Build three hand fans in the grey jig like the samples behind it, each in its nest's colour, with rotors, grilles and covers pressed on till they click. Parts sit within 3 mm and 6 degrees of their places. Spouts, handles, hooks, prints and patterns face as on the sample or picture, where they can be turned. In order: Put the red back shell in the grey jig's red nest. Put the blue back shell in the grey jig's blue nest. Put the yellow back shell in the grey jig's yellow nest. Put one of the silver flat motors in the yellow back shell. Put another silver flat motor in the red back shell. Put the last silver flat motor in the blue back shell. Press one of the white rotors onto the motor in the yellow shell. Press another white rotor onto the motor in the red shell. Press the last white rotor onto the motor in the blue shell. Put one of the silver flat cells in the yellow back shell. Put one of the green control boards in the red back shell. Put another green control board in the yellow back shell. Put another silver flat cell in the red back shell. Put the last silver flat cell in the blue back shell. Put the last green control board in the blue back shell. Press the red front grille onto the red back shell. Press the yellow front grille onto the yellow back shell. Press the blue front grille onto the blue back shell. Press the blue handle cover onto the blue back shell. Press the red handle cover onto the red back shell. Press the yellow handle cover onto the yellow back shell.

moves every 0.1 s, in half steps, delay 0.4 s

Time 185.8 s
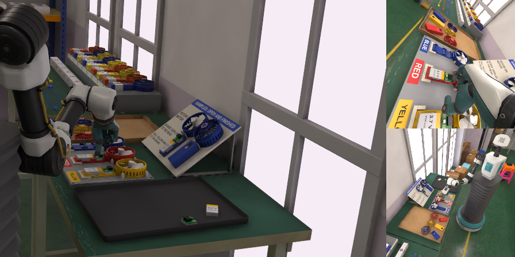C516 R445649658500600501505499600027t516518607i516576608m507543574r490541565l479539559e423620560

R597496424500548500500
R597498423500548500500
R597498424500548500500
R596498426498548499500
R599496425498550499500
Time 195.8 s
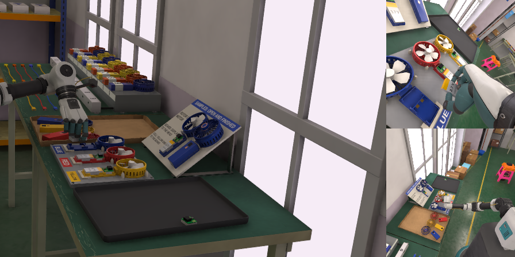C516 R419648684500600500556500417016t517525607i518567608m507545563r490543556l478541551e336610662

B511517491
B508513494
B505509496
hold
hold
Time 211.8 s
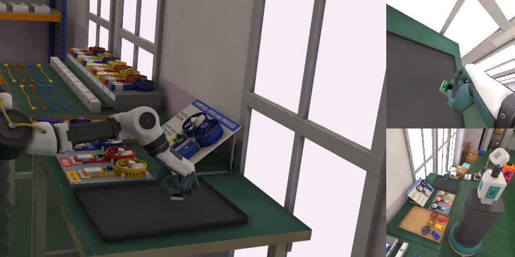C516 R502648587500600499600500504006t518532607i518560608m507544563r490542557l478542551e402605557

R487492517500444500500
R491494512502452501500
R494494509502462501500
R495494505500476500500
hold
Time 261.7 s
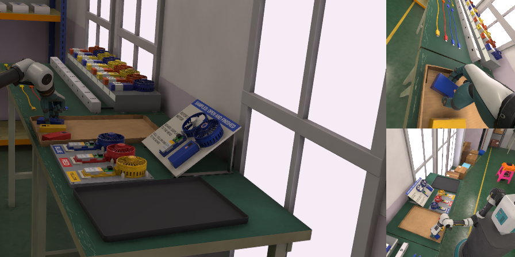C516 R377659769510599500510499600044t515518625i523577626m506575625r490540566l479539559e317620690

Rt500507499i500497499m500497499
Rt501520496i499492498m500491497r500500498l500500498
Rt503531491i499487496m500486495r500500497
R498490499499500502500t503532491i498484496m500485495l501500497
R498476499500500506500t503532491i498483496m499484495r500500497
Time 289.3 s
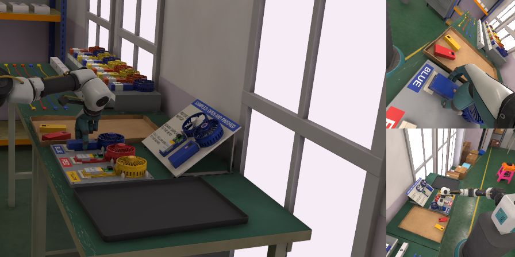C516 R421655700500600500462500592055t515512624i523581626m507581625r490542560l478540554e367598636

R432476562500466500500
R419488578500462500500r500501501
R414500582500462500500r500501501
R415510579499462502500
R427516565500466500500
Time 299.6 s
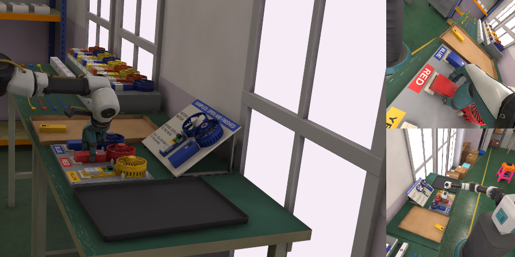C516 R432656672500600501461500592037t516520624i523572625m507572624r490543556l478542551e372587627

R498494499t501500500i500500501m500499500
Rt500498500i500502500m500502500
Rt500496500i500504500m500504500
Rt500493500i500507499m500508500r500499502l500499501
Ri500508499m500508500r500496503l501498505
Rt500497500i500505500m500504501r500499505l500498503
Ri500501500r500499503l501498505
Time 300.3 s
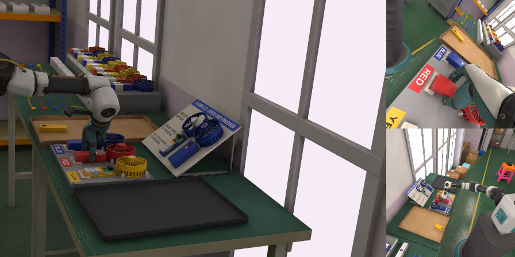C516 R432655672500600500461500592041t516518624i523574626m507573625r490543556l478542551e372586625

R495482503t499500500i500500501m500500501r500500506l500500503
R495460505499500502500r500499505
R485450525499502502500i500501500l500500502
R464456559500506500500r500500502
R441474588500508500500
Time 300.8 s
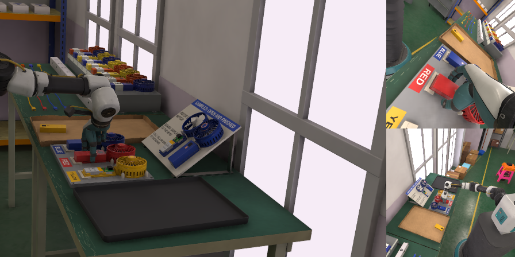C516 R432655672500600500461500592054t515512624i523581625m507581625r490541560l478540555e371586625

R434486600500506500500r500500501l501500501
R435494603500506500500
R437498603500506500500
R438500601500506500500
R438500601500506500500
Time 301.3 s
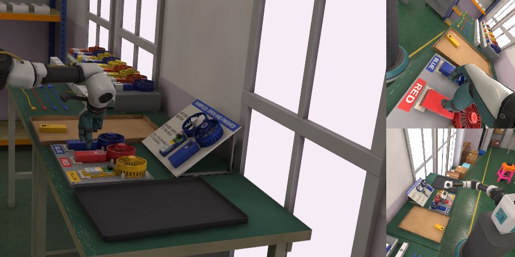C516 R425646682500600500464500593055t515512624i523582625m507581626r490540565l478539558e371582620

R438498601500506500500
R435498603502506501500
R436500601501506498500
R436502599501506498500
R436504601500506500500
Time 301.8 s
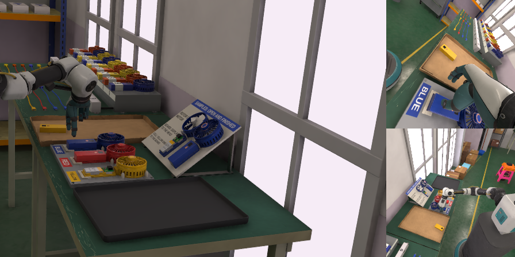C516 R409646708500600499469501595055t515512624i523582625m507581626r490540566l479540559e364598630

R438506599500506500500
R446510585500506500500
R459518561500506500500
R476516537
R490508516
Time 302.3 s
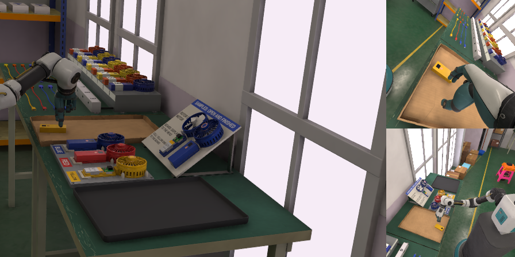C516 R393647735500600500475500597055t515512624i523582625m507581626r490540566l479540559e349616656

hold
R497498497
hold
hold
hold
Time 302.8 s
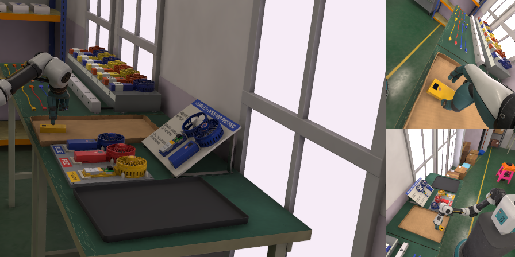C516 R384651749499600500479500598055t515512624i523582625m507581626r490540566l479540559e337620673

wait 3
R500498500
hold
R498498499
hold
hold
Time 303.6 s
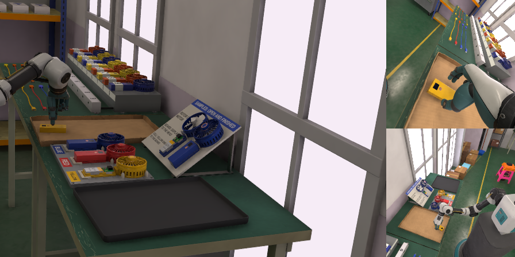C516 R384651749499600500479500598055t515512624i523582625m507581626r490540566l479540559e337620672

R499512498501502498500
R501526496
R499534496501502498500
R501528498
R498518499
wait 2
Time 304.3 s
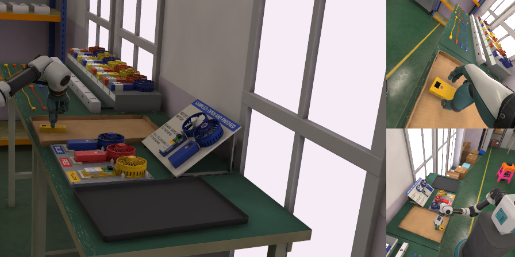C516 R384654748500600500479500598055t515512624i523582625m507581626r490540566l479540559e336621671

hold
Rt500505500i500495500m500494500
hold
Rt500505500i500495500m500494500
Rt500504500i500495500m500494500
Rt500504500i500495500m500494500
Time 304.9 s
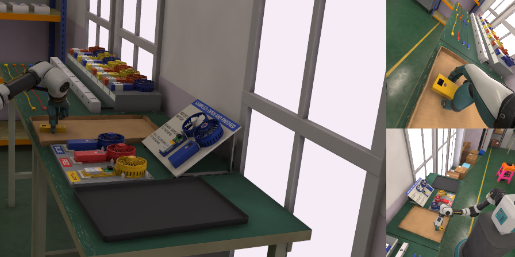C516 R385659748500600500480500598055t515512624i523582625m507581626r490540566l479540559e335621671

Rt500504500i500495500m500494500
Rt500499500i500495500m500500499
Ri500498500
Rt501512498i500496499m499493498r500500499
Rt502526494i499491497m499487496r500500497l500500498
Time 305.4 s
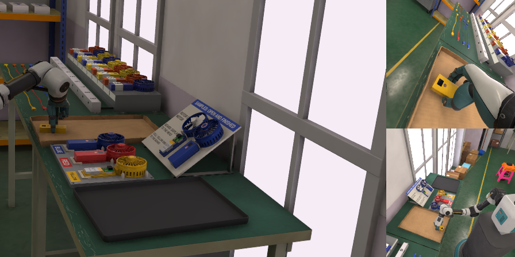C516 R385659748500600500480500598041t515517624i523574625m507573626r490540566l479540559e335621671

Rt503534490i499486496m499483494
Rt503532491r500500497l501500497
R498488499500504500500i499485497m500483494r500500497
R499472498499510502500l501501498
R505460489499522502500r500500497l500500498
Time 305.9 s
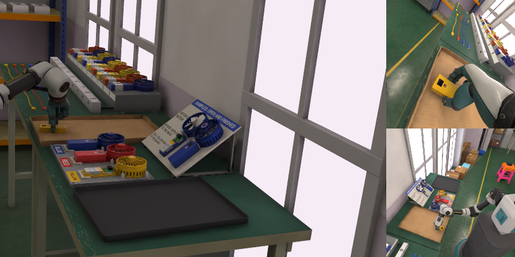C516 R385659748500600500480500598038t515519624i523571625m506571625r490540564l479540558e335621671

R513460475500540500500
R520466458498554499500i498486496r500500497l500500498
R528470443500560500500
R535476433500560500500
R539480425500560500500t503532490r500501498l500501498
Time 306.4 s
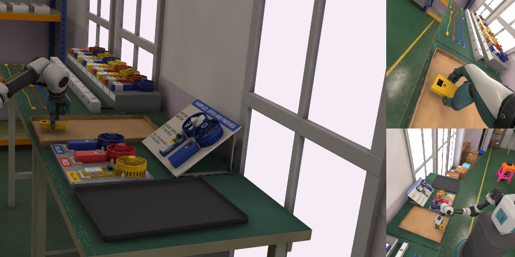C516 R386654747500600500491500600037t515519624i524571625m507571625r490540560l479540555e336621670

R541484424498558499500
R544486421499560498500
R545488417501560498500r499501499l500501499
R546490415500560500500
R546490413500562500500
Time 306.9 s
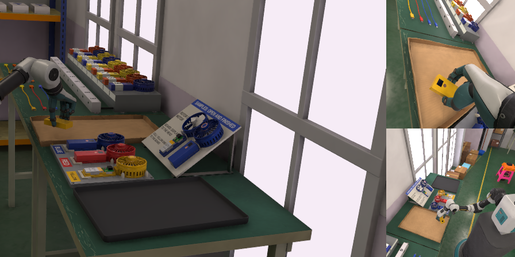C516 R395648730499600500543500590037t515519624i524571625m507571625r490540557l479541552e335623654

R546490413500560500500r500502500
R549490412498560499500
R549490412498560499500
R548492413500562500500
R549492412500562500500
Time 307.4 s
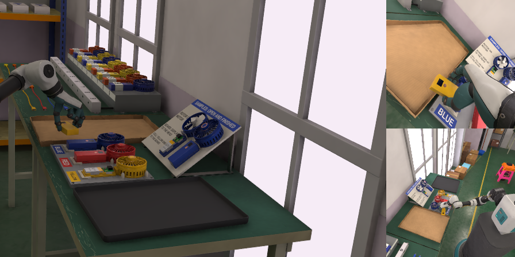C516 R407645708500600500583500556037t515519624i524571625m507571625r490541556l478542551e340617633

R548492413498560499500
R548492413498560499500
R546494415500560500500
R545494417500560500500
R545494419500562500500
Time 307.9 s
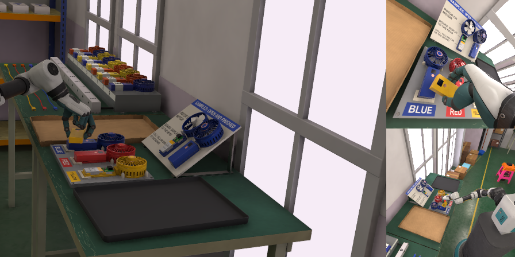C516 R420644685500600500600500505037t515519624i524571625m507571625r490543556l478542551e350602616

R544494421498560499500
R541496426498560499500
R540498430498560499500
R534502437500560500500
R529506446500558500500
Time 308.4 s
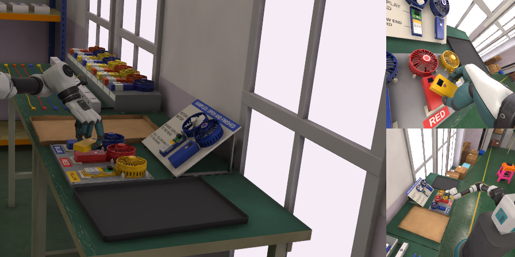C516 R432643662500600500588500452037t515519624i524571625m507571625r490543556l478542551e360586609

R519510462498550499500
R510510480498538499500
R502506492498522499500
R501502498498510499500
R498498501
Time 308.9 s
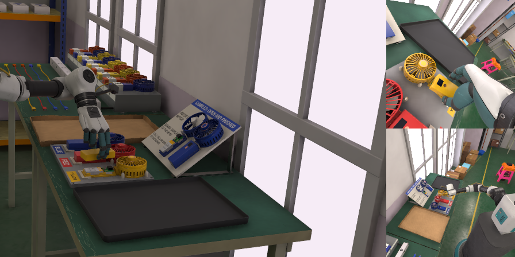C516 R442644646500600501552501414037t515519624i524571625m507571625r490543556l478542551e364589616

R498496501
hold
hold
hold
hold
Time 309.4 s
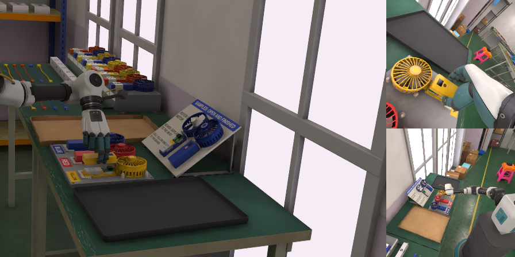C516 R443646644500600499539500408037t515519624i524571625m507571625r490543556l478542551e364595624

hold
hold
R497496503
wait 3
R498502501502500499500
R498508501502498499500
R498516501
R498520501
R498520501
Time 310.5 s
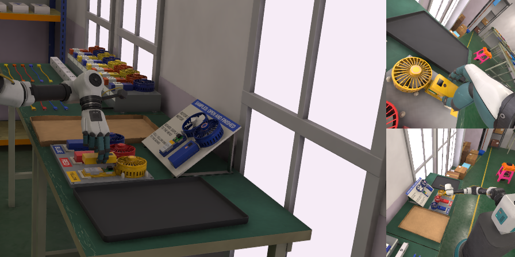C516 R443646644500600499539499408037t515519624i524571625m507571625r490543556l478542551e364595624

R498514501
R498508501
hold
R498498499
hold
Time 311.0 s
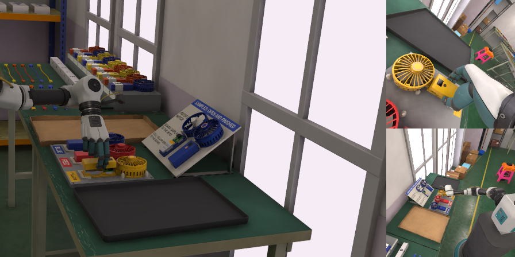C516 R443651644500600500540500408037t515519624i524571625m507571625r490543556l478542551e362597625

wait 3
R498498499
R498502499
R498506499
R498508501
R498508501
R498504501
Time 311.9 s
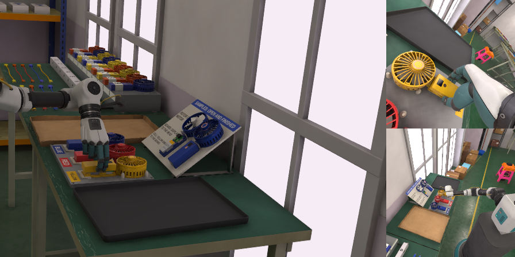C516 R443652644500600500540500408037t515519624i524571625m507571625r490543556l478542551e362598626

hold
hold
R498506501
R498510501
R498516501
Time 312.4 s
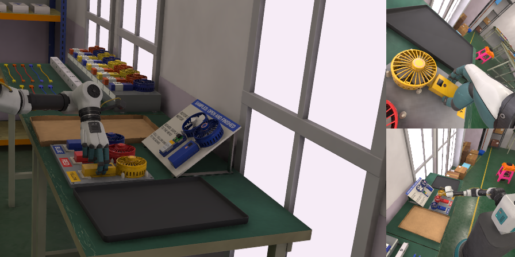C516 R443654644500600500540500408037t515519624i524571625m507571625r490543556l478542551e361600627

R498522501
R498526501
R498530501
hold
hold
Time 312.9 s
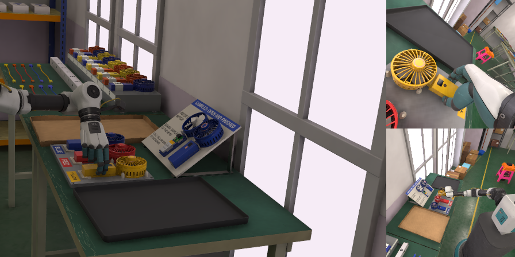C516 R443655644501600500540500408037t515519624i524571625m507571625r490543556l478542551e361600628

R495520503
R495512503
R495504503
R495500503
R495498503
